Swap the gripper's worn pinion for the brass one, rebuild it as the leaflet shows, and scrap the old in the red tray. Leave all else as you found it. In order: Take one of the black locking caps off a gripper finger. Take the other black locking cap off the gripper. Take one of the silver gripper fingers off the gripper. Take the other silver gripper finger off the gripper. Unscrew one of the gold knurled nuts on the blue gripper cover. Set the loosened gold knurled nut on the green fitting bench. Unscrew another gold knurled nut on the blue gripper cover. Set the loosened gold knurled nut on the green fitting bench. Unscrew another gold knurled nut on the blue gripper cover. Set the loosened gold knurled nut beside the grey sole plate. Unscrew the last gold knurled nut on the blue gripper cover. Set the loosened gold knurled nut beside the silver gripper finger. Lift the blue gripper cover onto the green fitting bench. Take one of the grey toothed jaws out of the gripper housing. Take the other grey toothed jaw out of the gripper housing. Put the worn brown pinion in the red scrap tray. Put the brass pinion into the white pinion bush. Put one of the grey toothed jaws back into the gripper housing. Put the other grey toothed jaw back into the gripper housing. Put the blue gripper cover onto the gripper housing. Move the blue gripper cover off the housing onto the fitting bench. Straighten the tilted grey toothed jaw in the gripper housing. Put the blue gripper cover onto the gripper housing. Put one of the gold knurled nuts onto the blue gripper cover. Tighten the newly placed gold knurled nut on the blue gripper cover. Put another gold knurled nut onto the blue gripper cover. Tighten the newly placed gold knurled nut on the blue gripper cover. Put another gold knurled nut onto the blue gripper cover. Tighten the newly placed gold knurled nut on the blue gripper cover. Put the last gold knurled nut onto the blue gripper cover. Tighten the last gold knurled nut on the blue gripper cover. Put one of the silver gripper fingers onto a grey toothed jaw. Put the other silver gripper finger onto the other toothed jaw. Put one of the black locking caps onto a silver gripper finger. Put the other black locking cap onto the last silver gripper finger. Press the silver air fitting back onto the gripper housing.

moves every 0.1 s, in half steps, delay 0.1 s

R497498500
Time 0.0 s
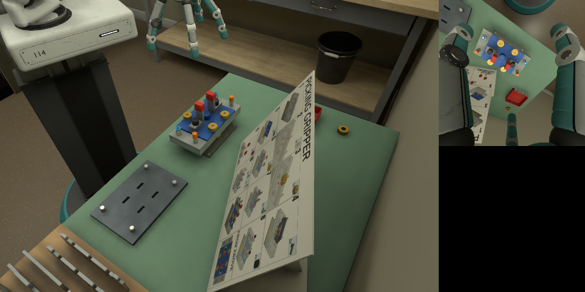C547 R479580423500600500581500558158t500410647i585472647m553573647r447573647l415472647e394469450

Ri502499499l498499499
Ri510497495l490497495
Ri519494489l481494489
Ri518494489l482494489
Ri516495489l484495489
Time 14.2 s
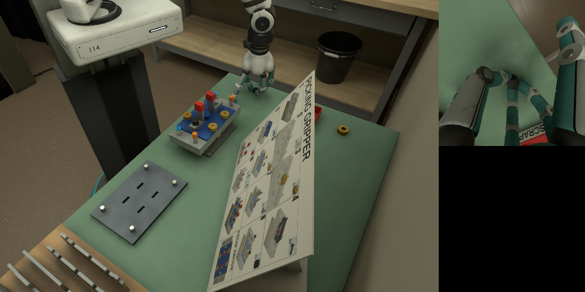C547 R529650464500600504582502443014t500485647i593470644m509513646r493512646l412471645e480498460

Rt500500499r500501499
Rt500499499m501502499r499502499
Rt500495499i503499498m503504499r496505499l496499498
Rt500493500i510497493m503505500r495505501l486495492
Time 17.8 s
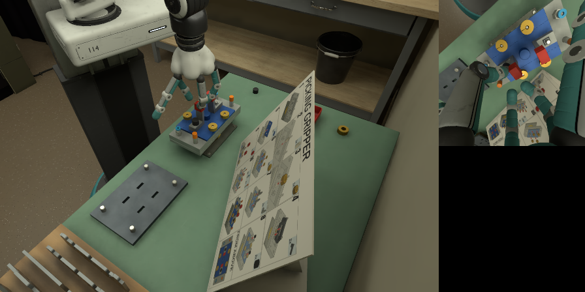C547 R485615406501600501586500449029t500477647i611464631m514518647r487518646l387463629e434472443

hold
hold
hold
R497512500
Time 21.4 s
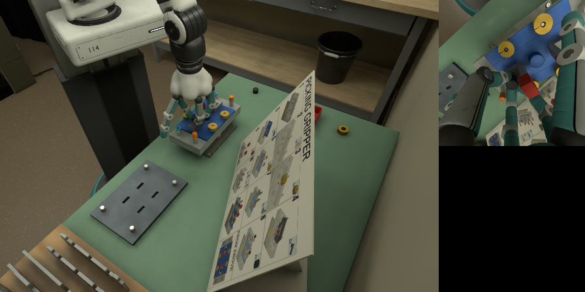C547 R483628403500600500586500449012t500486646i598468641m508512647r491511646l406469643e443476435

R493464493
R493448496t500520487i497501501m489483488l502501501
R494452497i496501502
R496466499
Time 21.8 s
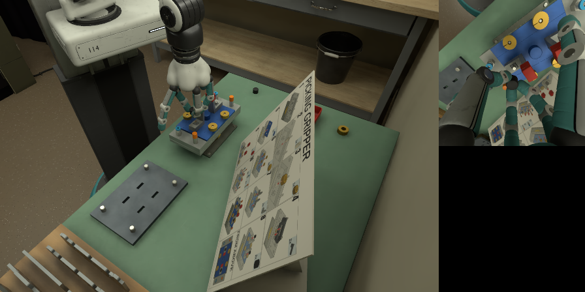C547 R482619402500600500586500449012t500486646i593470643m509512647r491511646l410471644e437473439

R497482500i496501502m488483487
hold
hold
R502484507
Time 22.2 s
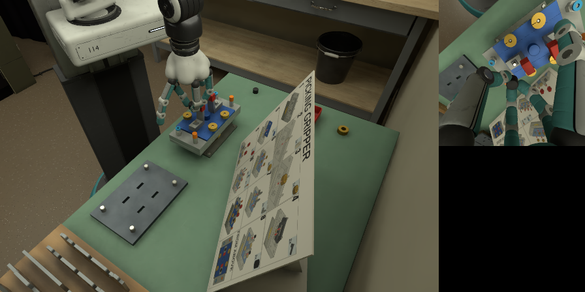C547 R482616402500600500586500449012t500486646i589471645m509512647r491511646l411471645e434472442

R508472521
R522478556r512488490
R538490588
R547496605
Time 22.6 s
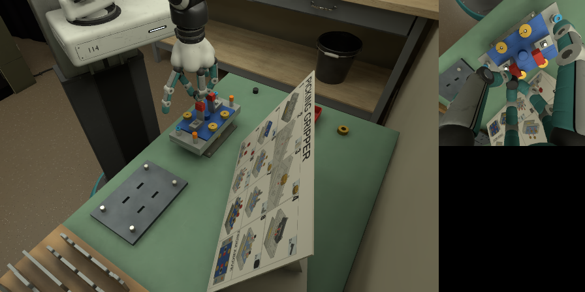C547 R486612411500600500586500449012t500486646i589471645m509512647r492511646l411471645e432471446

R543500595
R505500518
R467498436
R456498412
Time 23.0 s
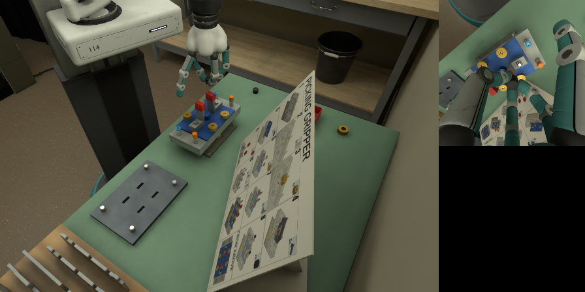C547 R490612421500600499586500449012t500486646i589471645m509512647r492512646l411471645e433470451

R470500442
R506502514
R536504581499500501500
R547508610
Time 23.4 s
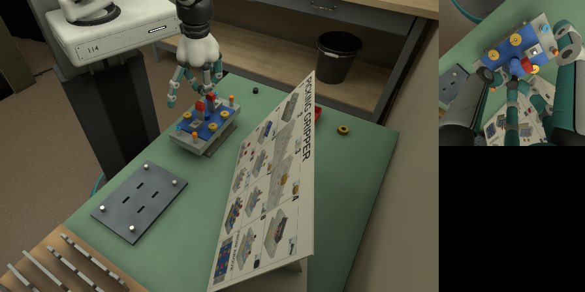C547 R487612414500600501586500449012t500486646i589471645m509512647r492512646l411471645e432470448

R550514613
R549524609
R547532605
R544548599
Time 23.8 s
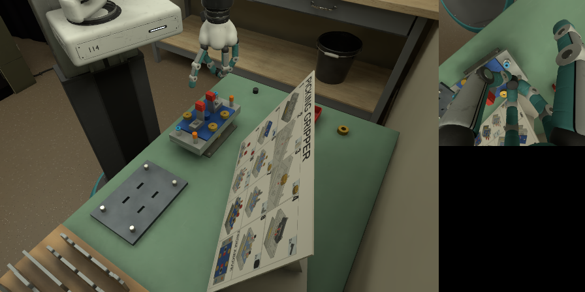C547 R498615438499600499586500449012t500486646i589471645m509512647r492512646l411471645e439472453

R541564594
R538576585
R533580575t501520487m486483486
R523560554
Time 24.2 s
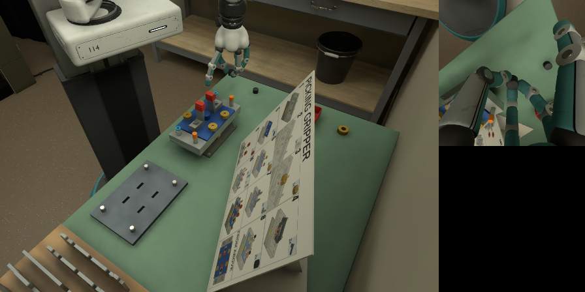C547 R509631461499600499586500449012t500486646i589471645m509512647r492512646l411471645e456479459

R509528525
R487476479
R474440448
R485472475
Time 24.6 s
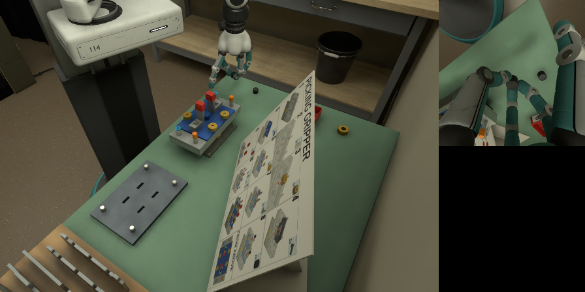C547 R509633462500600500586500449012t500486646i589471645m509512647r492512646l411471645e462482462

R508528521
R524562550
R524570556
R517562541
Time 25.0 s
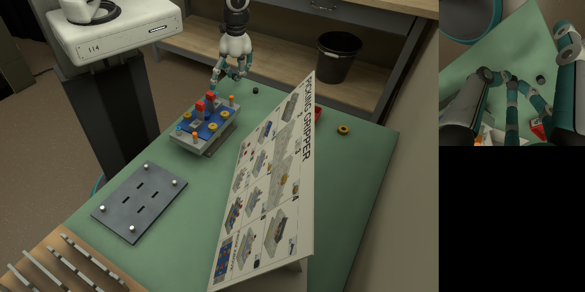C547 R512640467499600500586500449012t500486646i589471645m509512647r492512646l411471645e465484463

R508550524
R502534510
R499520501t501515491m490486490r508491493
R497508500t500505497m496495497r503497498
